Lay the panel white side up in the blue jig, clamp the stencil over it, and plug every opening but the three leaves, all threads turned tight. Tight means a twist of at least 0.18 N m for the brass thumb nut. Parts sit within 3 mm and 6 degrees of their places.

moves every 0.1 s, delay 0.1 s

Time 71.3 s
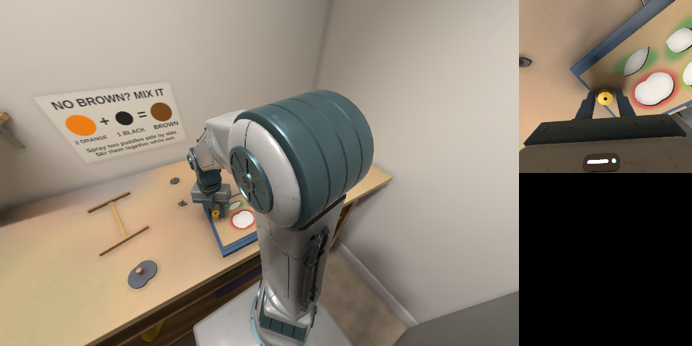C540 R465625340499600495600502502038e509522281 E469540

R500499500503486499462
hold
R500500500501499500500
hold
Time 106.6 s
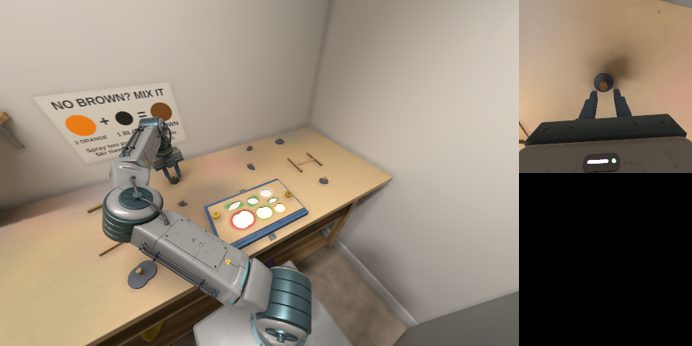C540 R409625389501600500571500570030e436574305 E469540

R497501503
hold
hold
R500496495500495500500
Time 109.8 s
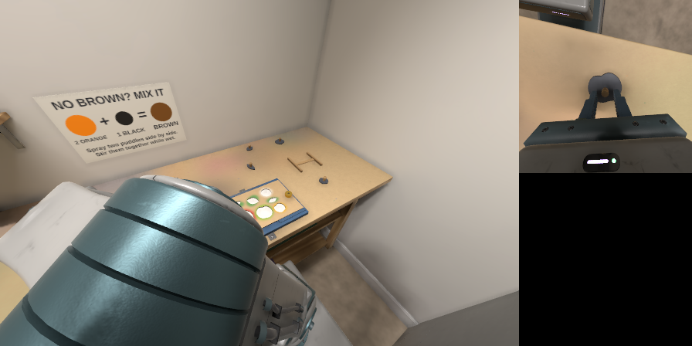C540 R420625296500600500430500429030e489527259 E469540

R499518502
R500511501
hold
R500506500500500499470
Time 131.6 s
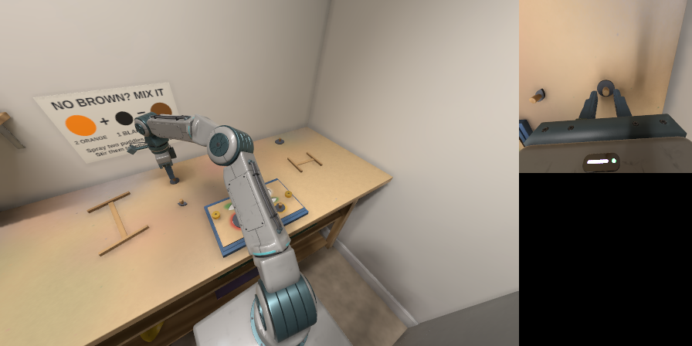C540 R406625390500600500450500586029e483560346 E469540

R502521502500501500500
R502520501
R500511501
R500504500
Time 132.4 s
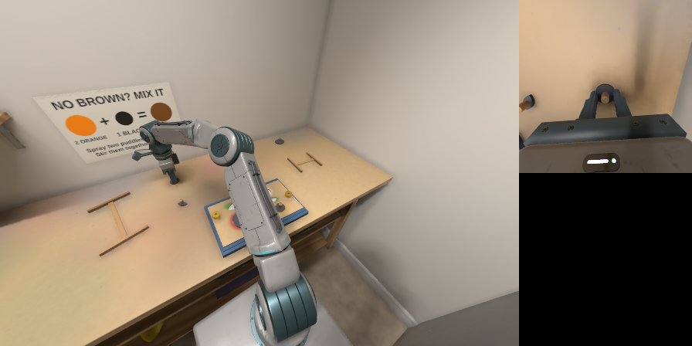C540 R407633391500600500450500587029e483561348 E469540

hold
hold
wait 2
R501491500
R504481499500502500500e506494498
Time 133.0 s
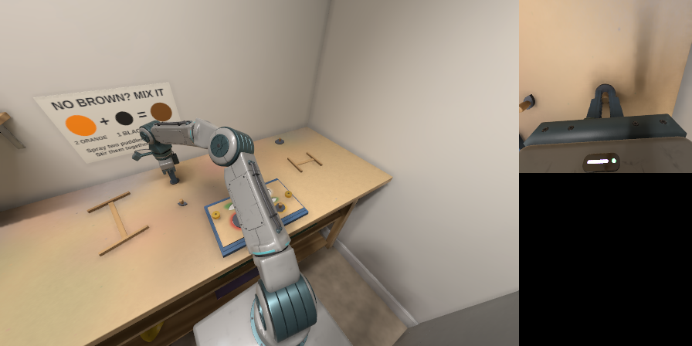C540 R407632391500600500450500587012e483561348 E469540

R521478495500509500500
R540483492500517500500
R552489489500523500500
R555495487499525500500
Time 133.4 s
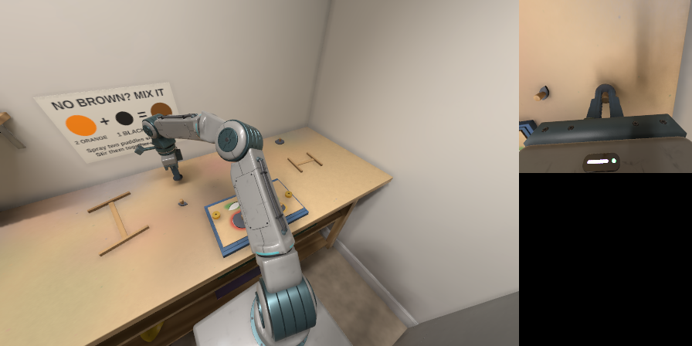C540 R416625389500600500462500593012e491554344 E469540

R556499487499525500500
R557498487499525500500e534472470
R556498487499526499500e530475468
R556499488499526499500e525477465
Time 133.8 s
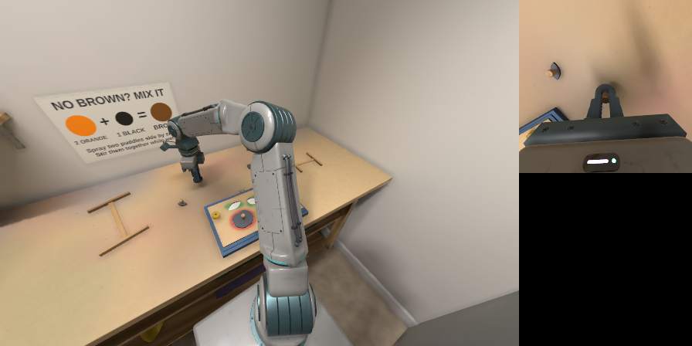C540 R440623384499600500499500600012e508539332 E469540

R556499488500525499500e520478462
R557498488500525500500e516480461
R557498488499525500500e512483461
R556499488499525499500e507486462
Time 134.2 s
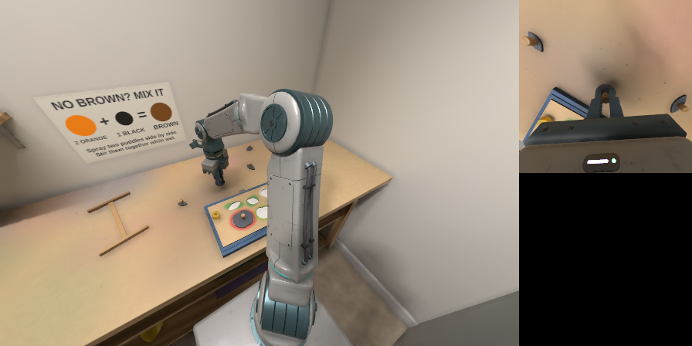C540 R464623379500600500537500593012e517530316 E469540

R556499488500525499500e503488463
R557498487500525499500
R556498488499525500500
R553499489499524500500
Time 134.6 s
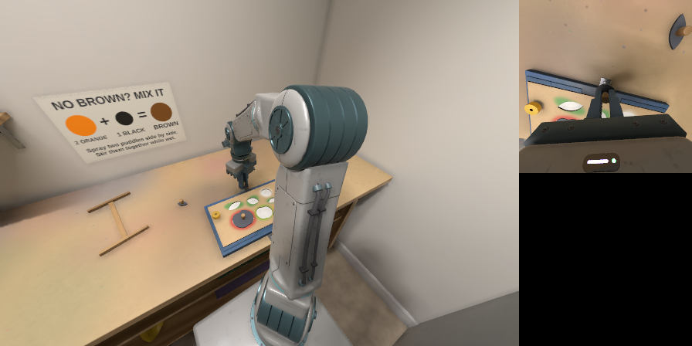C540 R489622373500600500569500572012e519524300 E469540

R542499491500519500500
R528499493500513499500
R514500497500506499500
hold
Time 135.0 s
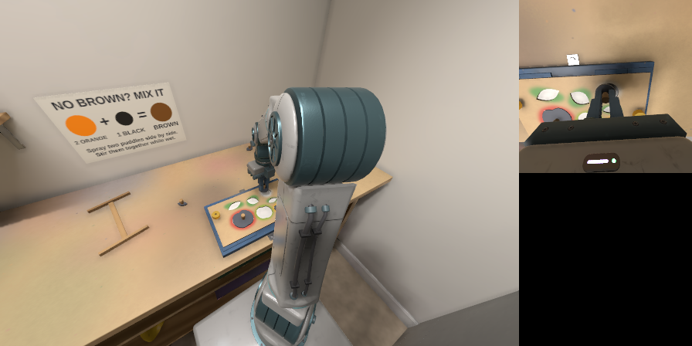C540 R507621369499600499587501550012e518522292 E469540

hold
hold
hold
R500506499499500500500
R501512499499501500500
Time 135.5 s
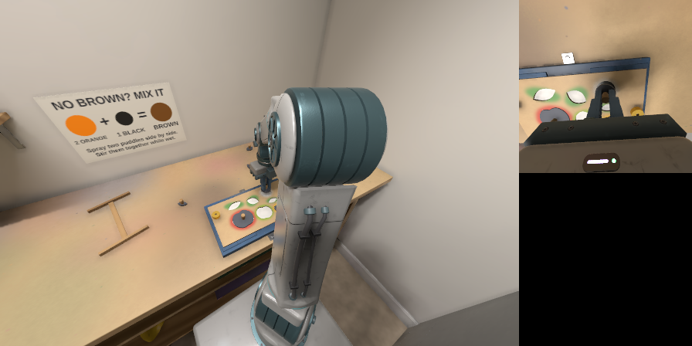C540 R508621369500600499587501549012e518522291 E469540

R501512500
R500508500
R500505500
R500504500500500500514
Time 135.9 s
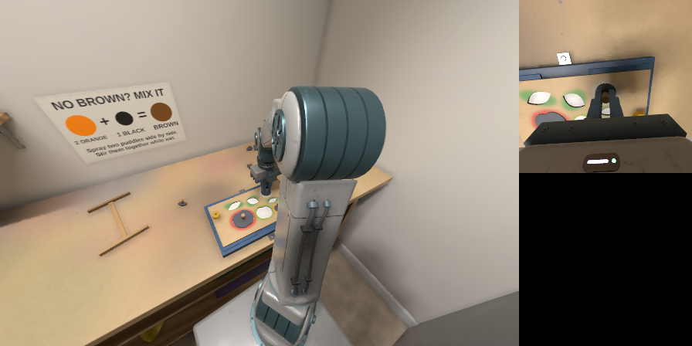C540 R508626369500600498588501548012e519523294 E469540

hold
hold
hold
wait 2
R500490500
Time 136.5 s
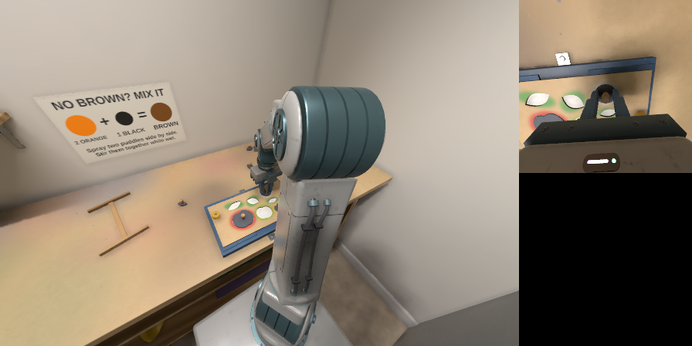C540 R508627369500600499588501548026e519523294 E469540

R501479501500498500503
R502473508502488499500
R503475517503476498500
R505485528504462498500
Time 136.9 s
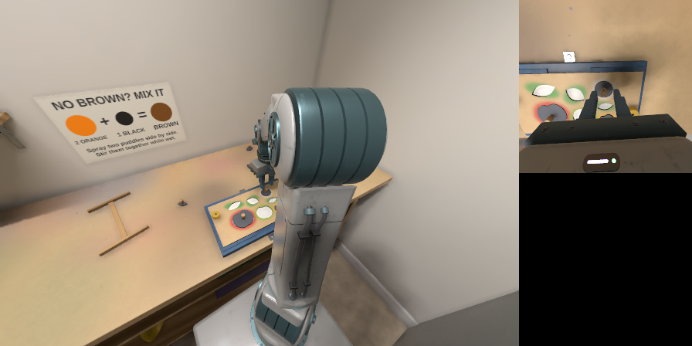C540 R509618371501600501581499558029e518522291 E469540

R507497535504452497500
R507503538504448495500e518507526
R507504538505447493500e519508526
R508503538505447492500e518508526
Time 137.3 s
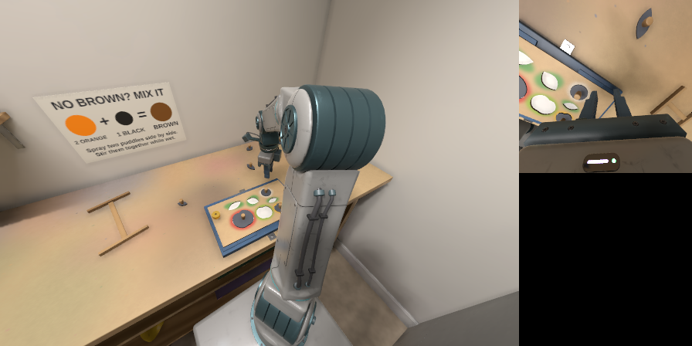C540 R512616386503600508524492597029e522524299 E469540

R507503538504447491500e518509526
R506503538503447489500e518512527
R507503537502448487500e517514527
R508503537501448486500e517515527
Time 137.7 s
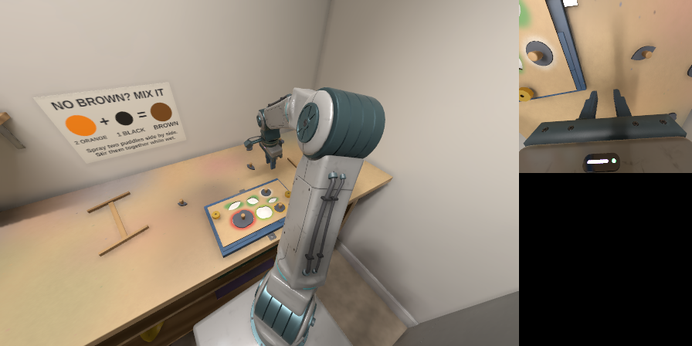C540 R515618402507598517447489584029e530528311 E469540

R508503537500448485500e516516527
R508503538500449483500e515517528
R507502538499450482500e514519528
R507502537497450481500e512521528
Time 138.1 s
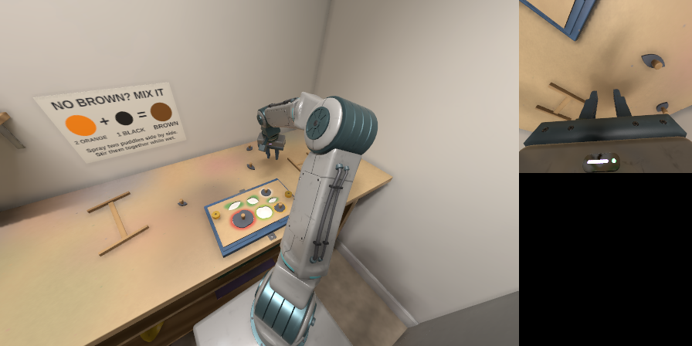C540 R518619419513596525403508522029e537536323 E469540

R508503537496450480500e510522528
R508503537495451479500e507523527
R508503537494452478500e504524527
R508502537493452477500e502525527
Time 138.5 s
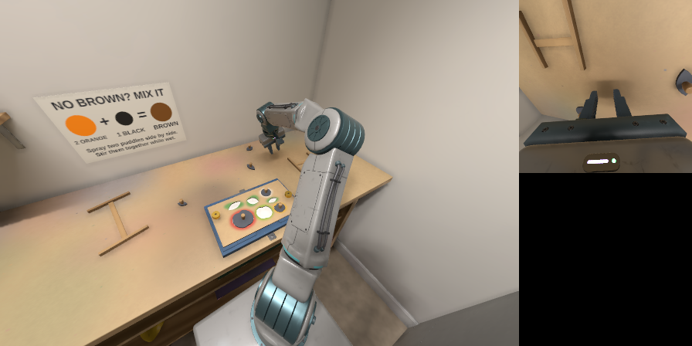C540 R521621435521593531420534451029e542545335 E469540

R508502537492452477500
R509503537490453476500
R508503537489454475500
R508503536487455474500
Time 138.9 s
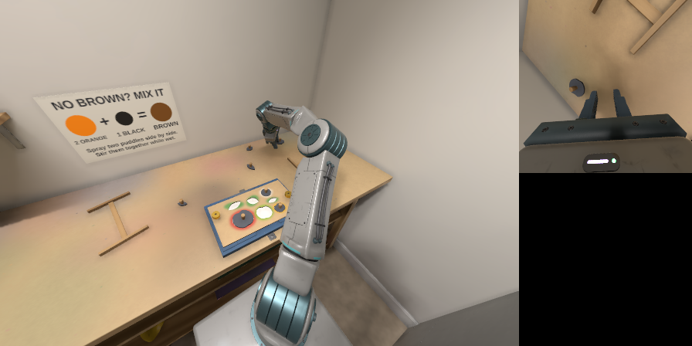C540 R525622451528589535485540410029e541557347 E469540

R508502536486456474500
R507502534486459475500e484532524
R507502529487464478500
R506502521490474484500
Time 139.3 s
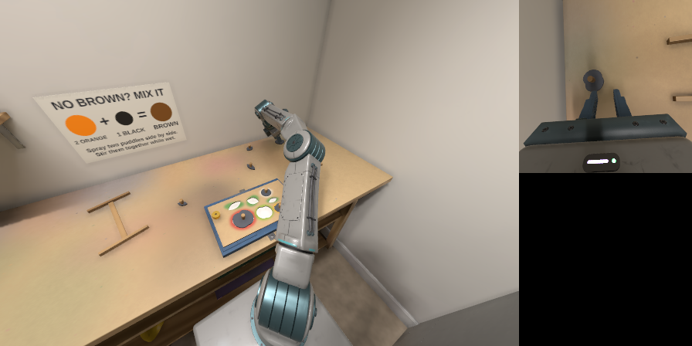C540 R528623466537585538553514417029e534570358 E469540

R503501513494484490500
R501500506498492495500
hold
R500499500
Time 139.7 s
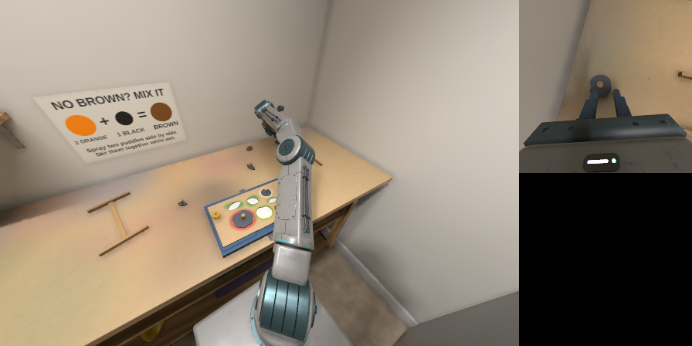C540 R529624471540583539571499429029e530576363 E469540

hold
R500500502
R501503508
R502508515
R504514515
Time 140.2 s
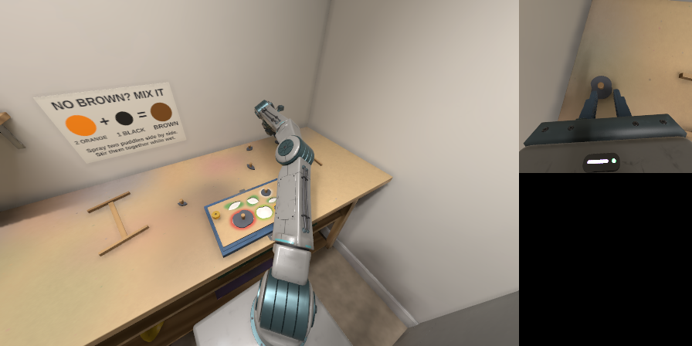C540 R529624472540583539571500429029e528578364 E469540

R507516511
R507513506
R504509504
R502504502
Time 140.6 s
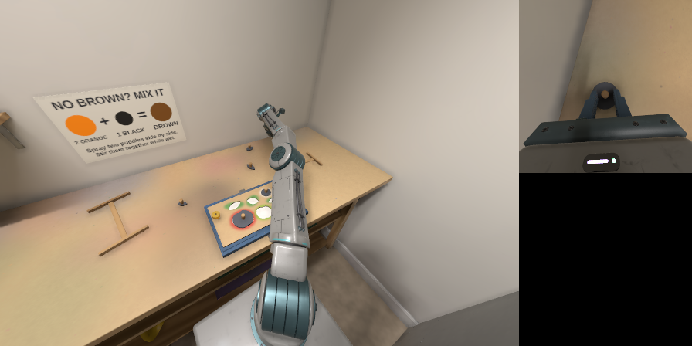C540 R531630477540583539571500429029e524586367 E469540

hold
hold
R500500500500500500471
hold
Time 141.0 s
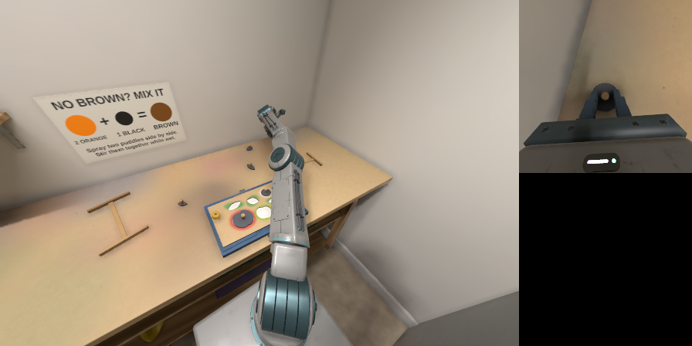C540 R532631478540583539571500429029e524587368 E469540

hold
hold
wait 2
R500489497
R499479493
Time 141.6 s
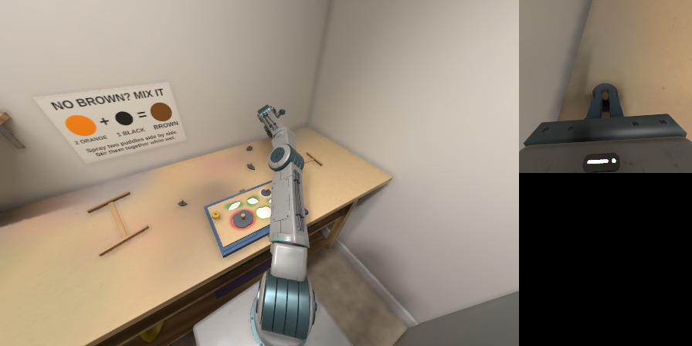C540 R532631478540583539571500429012e524587368 E469540

R496479481501502500500
R493489469500504500500
R493492460500504500500e528459475
R491493452499505501500
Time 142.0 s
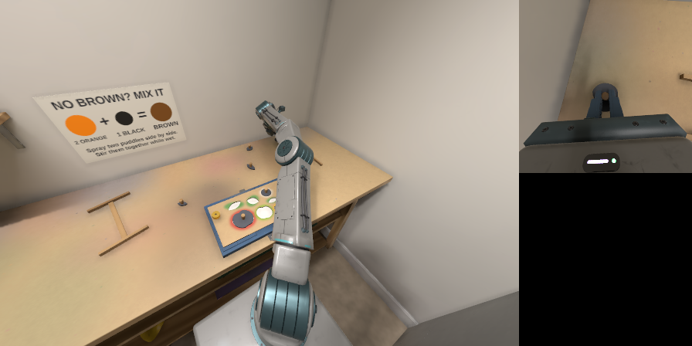C540 R530624470541583539569500427012e530575362 E469540

R489494444499506501500
R487494439499506500500
R487494438499507500500e507461464
R488494438499507500500e504465464
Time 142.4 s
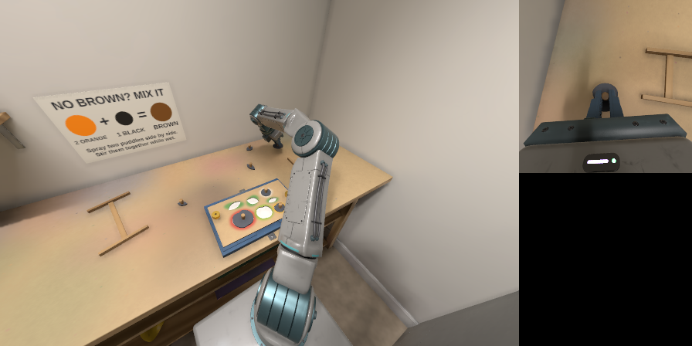C540 R526621447544583536563500422012e538556348 E469540

R488494438499507500500e500467463
R487494438499507501500
R487494439499507501500
R488494439499507500500
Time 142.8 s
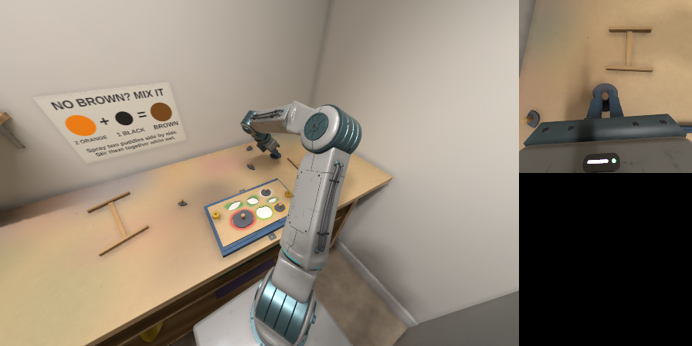C540 R522619421547583531554500416012e539541331 E469540

R487494439499507500500
R487493438499507500500e482475455
R487493438499506500500
R488494440499506501500
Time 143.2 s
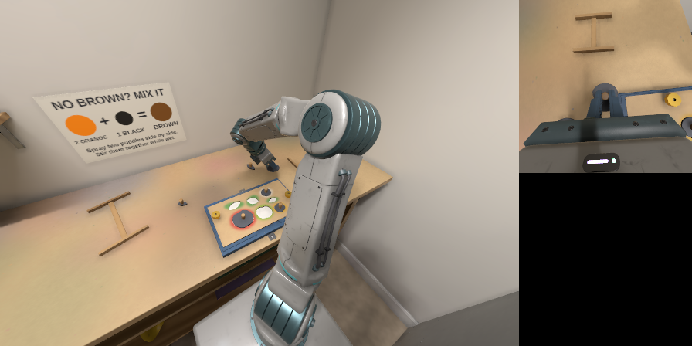C540 R517616394550583526546500411012e532529312 E469540

R487494441499506501500
R488495443498506500500
R488495446499506500500e440498434
R488497447499506500500
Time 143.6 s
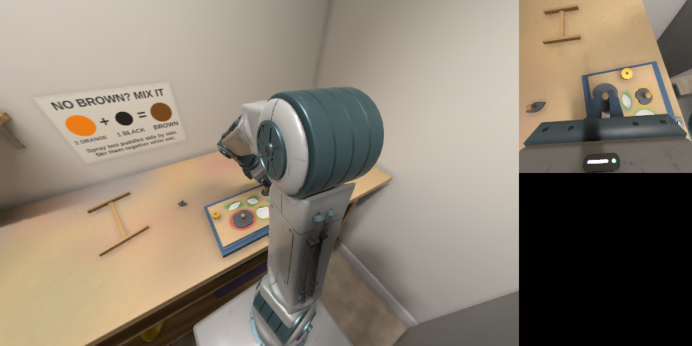C540 R513614372551583521539500408012e511522285 E469540

R488502445500506501500
R490512456500505501500
R494520477
R498519494
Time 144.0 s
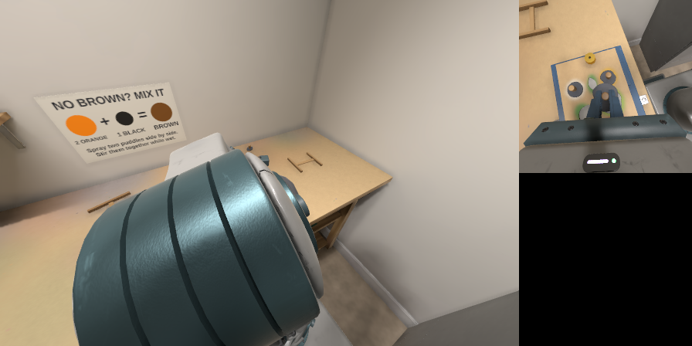C540 R508615347553583516529500404012e496525262 E469540

hold
R499502500
R500500501500500500500
hold
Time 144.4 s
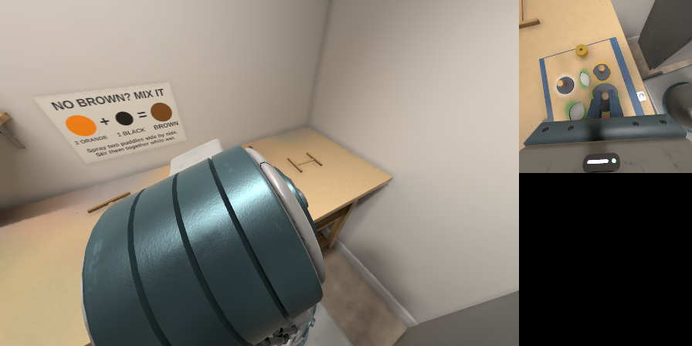C540 R508620345553583516529499404012e496525263 E469540

R499503501
R499509501e501499510
R499512501e502499512
R499509501e503499511
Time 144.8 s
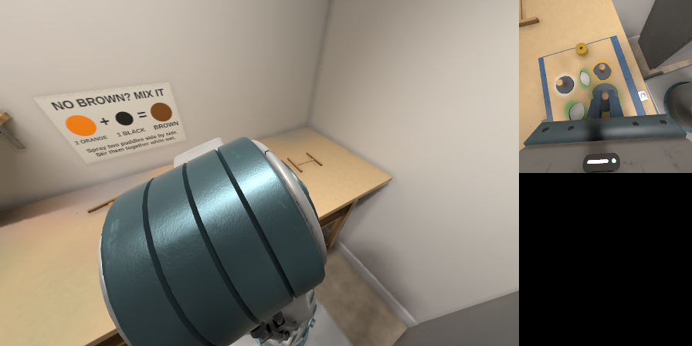C540 R507622345553583515529499404012e497524265 E469540

R500506501500500500500e503499508
R500505500
R500504500500500500514
hold
